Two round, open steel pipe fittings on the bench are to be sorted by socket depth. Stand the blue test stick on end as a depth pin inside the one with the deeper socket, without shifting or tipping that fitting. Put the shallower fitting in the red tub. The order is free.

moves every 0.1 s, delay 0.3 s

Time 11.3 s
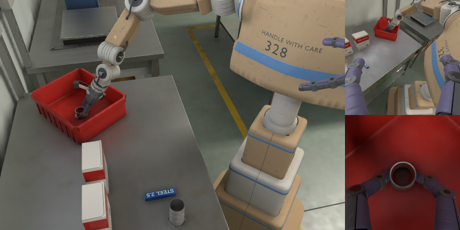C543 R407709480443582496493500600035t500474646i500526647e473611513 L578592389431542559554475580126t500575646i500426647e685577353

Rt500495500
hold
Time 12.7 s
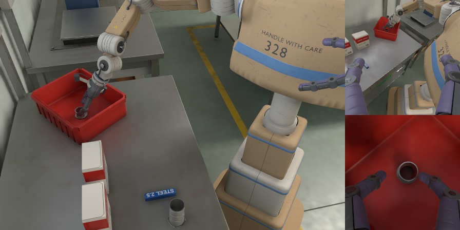C543 R411698477443582495494501600054t500464646i500535647e474605519 L578592389431542559554475580126t500575646i500426647e685577353

R528468475480527499500
R530474473481526499500
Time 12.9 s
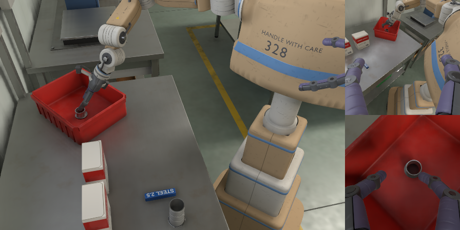C543 R416687473442581495504509600054t500464646i500535647e474602521 L578592389431542559554475580126t500575646i500426647e685577353

R534479470480527499500
R536486468479527498500e490493460
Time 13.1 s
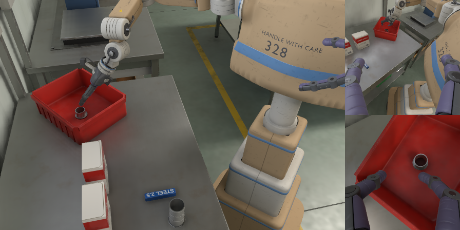C543 R421679468441581494522523595054t500464646i500535647e474601521 L578592389431542559554475580126t500575646i500426647e685577353

R536493467480526498500e491481453
R535497469481525498500e494473446 Le498499500
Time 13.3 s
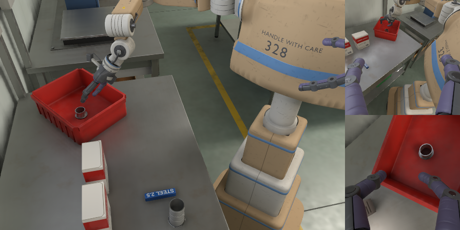C543 R427674462441580493538535585054t500464646i500535647e473601518 L578592389431542559554475580126t500575646i500426647e685577353

R535502470481524498500e498475440
R534505472481525498500e504481440
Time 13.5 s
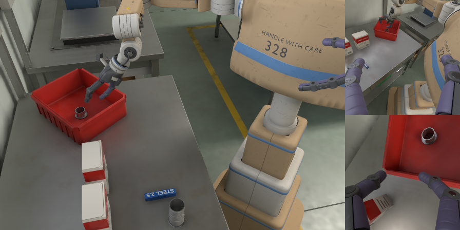C543 R434671456440580492554547570054t500464646i500535647e471600511 L578592389431542559554475580126t500575646i500426647e685577353

R535507470479526498500e511483433
R536512470479526498500e517487433
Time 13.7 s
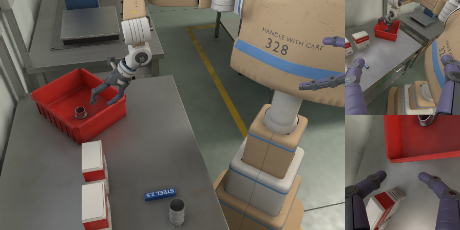C543 R441671448440579491565555552054t500464646i500535647e469594500 L578591389431542559554476580126t500575646i500426647e685576353

R536513469478526497500e524490434
R535512470478525497500e531492437
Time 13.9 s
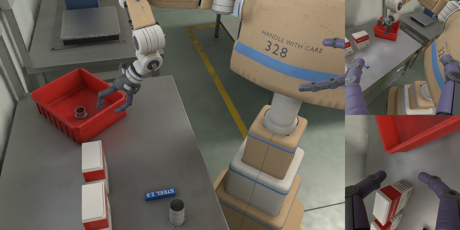C543 R448672442439579491573560532054t500464646i500535647e470590488 L578592389431542559554475580126t500575646i500426647e685577353

R535512470479525497500e534498443
R536512470478525497500e537502449
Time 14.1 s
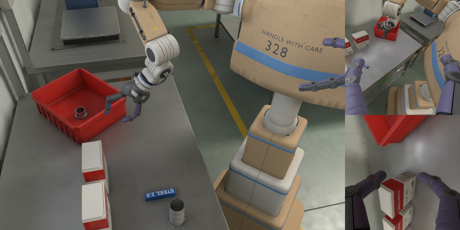C543 R455675436438578491577563508054t500464646i500535647e473587473 L578592389431542559554475580126t500575646i500426647e685577353

R535513470478525497500e537508456
R535513470478525497500e540509460
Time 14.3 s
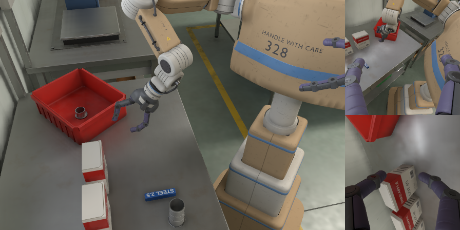C543 R462677429437577490578561484054t500464646i500535647e479585460 L578592389431542559554475580126t500575646i500426647e685577353

R534512471478524496500e536513468
R534512471477524496500e537514472
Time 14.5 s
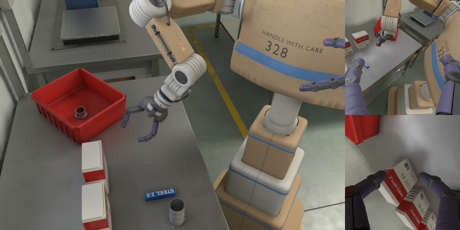C543 R469680422437577489574556461054t500464646i500535647e487586448 L578592389431542559554475580126t500575646i500426647e685577353

R534513470477525496500e537518475
R534513470477524497500e536521480
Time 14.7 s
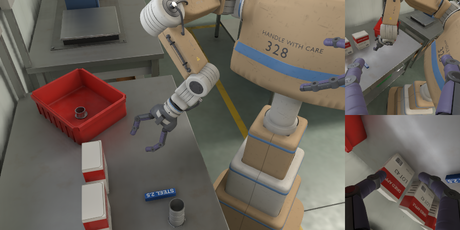C543 R477683415436576489565547440054t500464646i500535647e496588439 L579592389431542559554475580126t500575646i500426647e685577353

R534513470479521497500
R534513470482518497500
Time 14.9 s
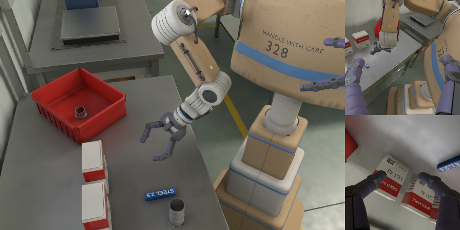C543 R484686409436576488554534423054t500464646i500535647e503590433 L579592389431542559554475580126t500575646i500426647e685577353

R531511473488512498500
R525508480493506499500
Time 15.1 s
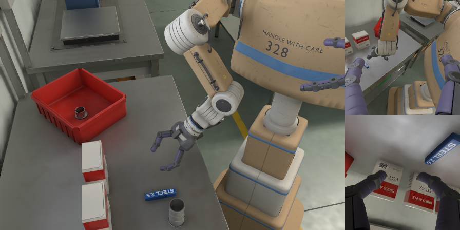C543 R491689402435575487539519410054t500464646i500535647e511595429 L579592389431542559554475580126t500575646i500426647e685577353

R514505489
R505502497
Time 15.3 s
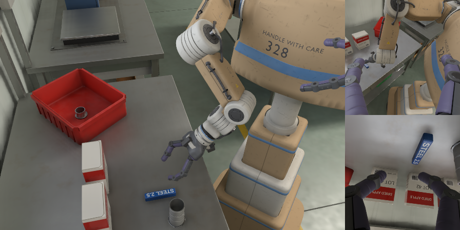C543 R498692395434574487526506404054t500464646i500535647e519600426 L579592389431542559554475580126t500575646i500426647e685577353

R500499501
hold
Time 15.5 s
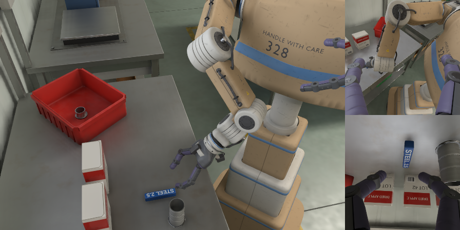C543 R504694390434574486521501402054t500464646i500535647e525604424 L579592389431542559554475580126t500575646i500426647e685577353

hold
hold
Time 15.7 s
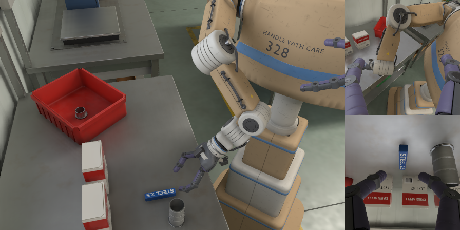C543 R505695389434574486521500402054t500464646i500535647e527605424 L579592389431542559554475580126t500575646i500426647e685577353

R499498502
R498498502
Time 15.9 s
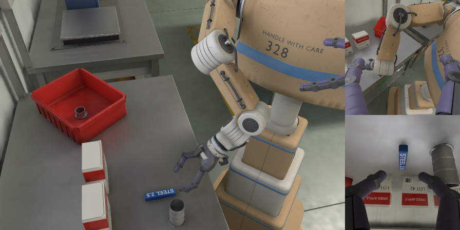C543 R505695389434574486521500402054t500464646i500535647e527605424 L579592389431542559554475580126t500575646i500426647e685577353

hold
R499499502
hold
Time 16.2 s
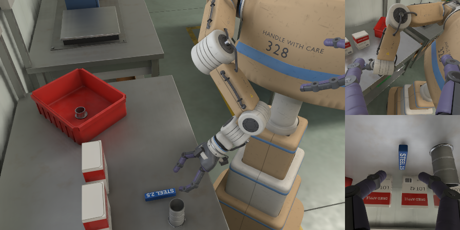C543 R505695389434574486521500402054t500464646i500535647e527605424 L579592389431542559554475580126t500575646i500426647e685577353

hold
R498507501
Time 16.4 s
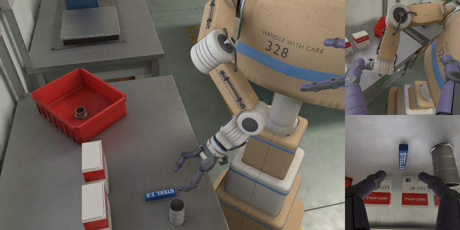C543 R505695389434574486521500402054t500464646i500535647e526605424 L579592389431542559554475580126t500575646i500426647e685577353

R496516500
R494522500
R494525499500500499500e498526506
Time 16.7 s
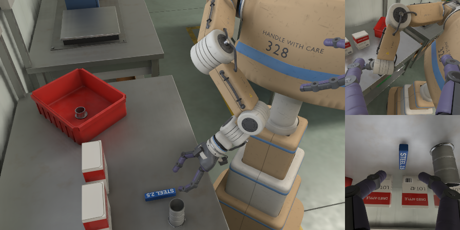C543 R505695389434574486521500402054t500464646i500535647e526605424 L579592389431542559554475580126t500575646i500426647e685577353

R495522500e497527507
R496518501e499522506
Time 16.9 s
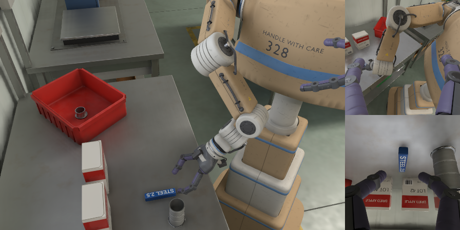C543 R504698389434574486521500402054t500464646i500535647e527608424 L579592389431542559554475580126t500575646i500426647e685577353

R497513501e500516505
R497510501e501513504
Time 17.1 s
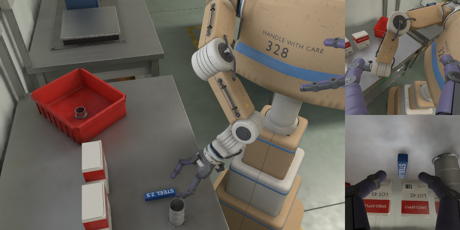C543 R503704388435574486521500402054t500464646i500535647e527613425 L579592389431542559554475580126t500575646i500426647e685577353

R498505502
hold
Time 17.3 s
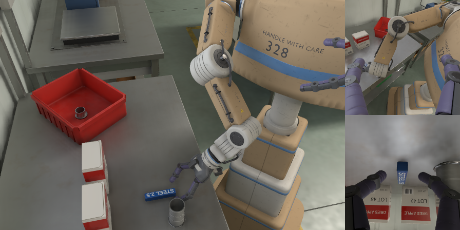C543 R502708388435575486521500402054t500464646i500535647e526618427 L579592389431542559554475580126t500575646i500426647e685577353

hold
hold
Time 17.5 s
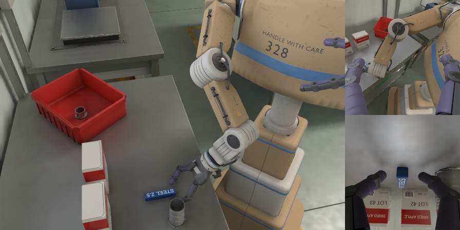C543 R501711388435574486521500402054t500464646i500535647e526620428 L579592389431542559554475580126t500575646i500426647e685577353

Rt500505500i500495500
hold
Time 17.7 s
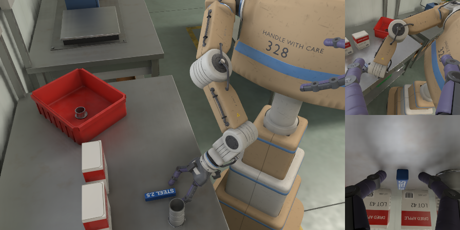C543 R501711388435574486521500402054t500464646i500535647e526621428 L579592389431542559554475580126t500575646i500426647e685577353

Rt500505500i500495500
Rt500505500i500495500
Rt500505500i500495500
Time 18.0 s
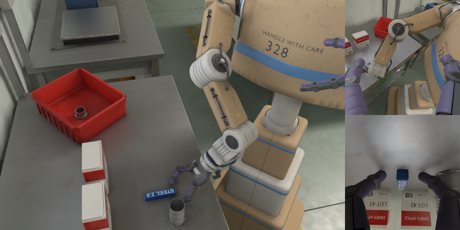C543 R501711388435575486521500402053t500465646i500534647e526621428 L579592389431542559554475580126t500575646i500426647e685577353

Rt500505500i500495500
Rt500505500i500495500
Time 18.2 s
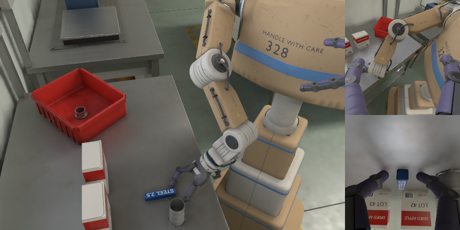C543 R501711388435575486521500402046t500469646i500531647e526621428 L579592389431542559554475580126t500575646i500426647e685577353

Rt500505500i500495500
Rt500505500i500495500
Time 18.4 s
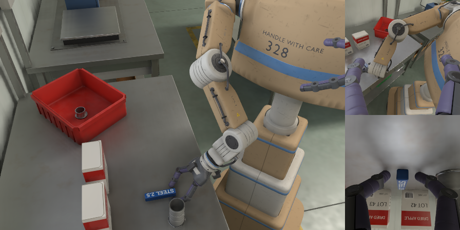C543 R501711388435575486521500402040t500472646i500528647e526621428 L579592389431542559554475580126t500575646i500426647e685577353

Rt500505500i500495500
Rt500505500i500495500
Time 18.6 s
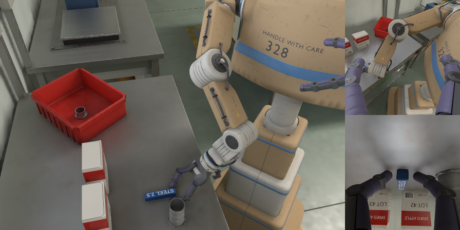C543 R501711388435575486521500402034t500475646i500525647e526621428 L579592389431542559554475580126t500575646i500426647e685577353

Rt500505500i500495500
Rt500505500i500495500
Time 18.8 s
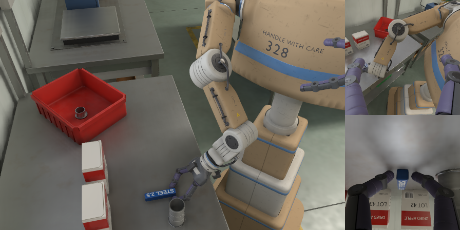C543 R501711388435575486521500402028t500478646i500522647e526621428 L579592389431542559554475580126t500575646i500426647e685577353

Rt500505500i500495500
Rt500512495i500482493
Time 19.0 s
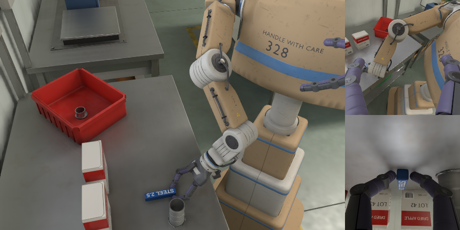C543 R501711388435575486521500402022t500482646i500520647e526621428 L579592389431542559554475580126t500575646i500426647e685577353

Rt500523488i500466481
Rt500531480i500455468
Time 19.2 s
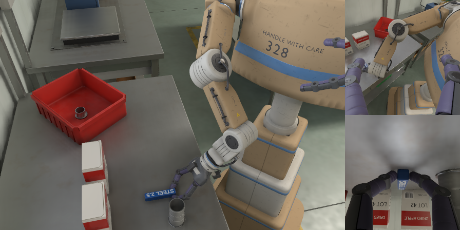C543 R501711388435574486521500402017t500484647i500518647e526621428 L579592389431542559554475580126t500575646i500426647e685577353

Rt500525485i500461475
Rt500519490i500469483e498505502
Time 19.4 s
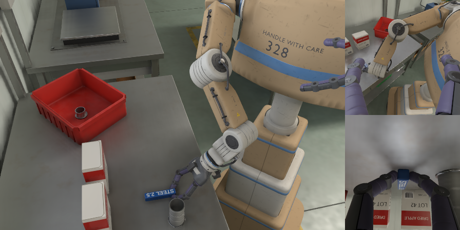C543 R501711388435575486521500402015t500486646i500517647e526621428 L579592389431542559554475580126t500575646i500426647e685577353

R501499501t500512494i500477489e494511506
Ri500478490e491516509
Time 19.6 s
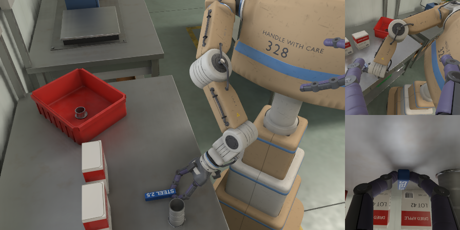C543 R501711388435575486521500402013t500487645i500516646e526621428 L579592389431542559554475580126t500575646i500426647e685577353

Re490517510
Re490517511
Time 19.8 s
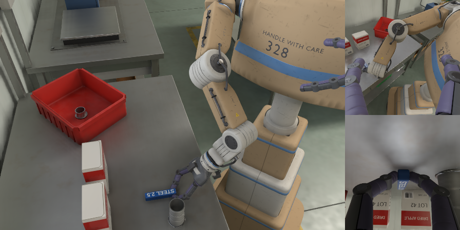C543 R501711388435575486521500402014t500486645i500516646e526621428 L579592389431542559554475580126t500575646i500426647e685577353

Rt500514494e491517512
Rt500518492i500474487e492518513
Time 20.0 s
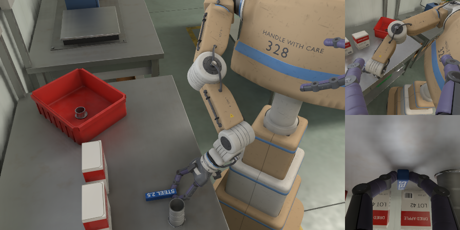C543 R502711388435575486521500402014t500485645i500516646e524624430 L579592389431542559554475580126t500575646i500426647e685577353

Rt500521490i500469483e492518513
Rt500524488i500465480e493518514
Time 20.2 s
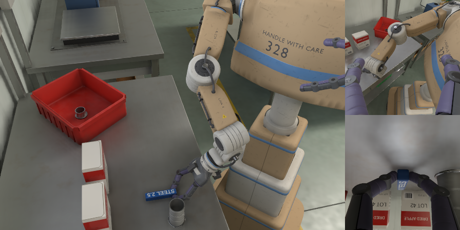C543 R501711388435575486521500402014t500485645i500516646e522628432 L579592389431542559554475580126t500575646i500426647e685577353

Rt500526486i500462476e493519516
Rt500529483i500458472e493519517
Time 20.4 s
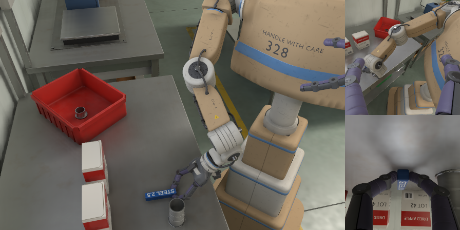C543 R501711388435575486521500402014t500485645i500516646e520632435 L579592389431542559554475580126t500575646i500426647e685577353

Rt500530482i500457470e493519518
Re494517518
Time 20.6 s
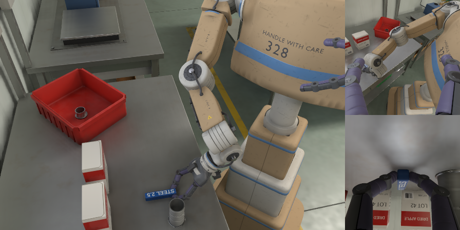C543 R501711388435575486521500402013t500486645i500516646e519636438 L579592389431542559554475580126t500575646i500426647e685577353

R500498502e494515517
Re494513517
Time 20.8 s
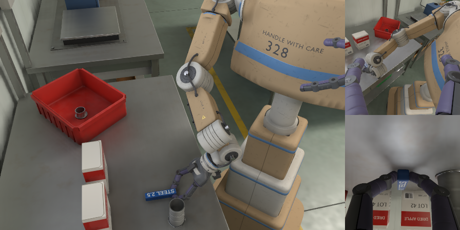C543 R501711388435575487521501402013t500486645i500516646e517640442 L579592389431542559554475580126t500575646i500426647e685577353

Re494510515
Re495508512
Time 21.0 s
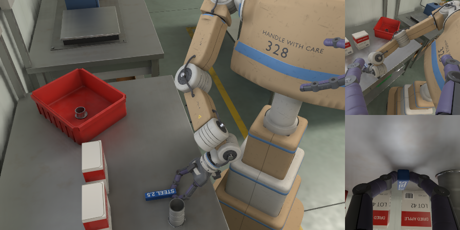C543 R501711388435575487521501402013t500486645i500516646e516644446 L579592389431542559554475580126t500575646i500426647e685577353

R500495500t500524487i500462477e496506509
R500486498t500519491i500470484e498502504
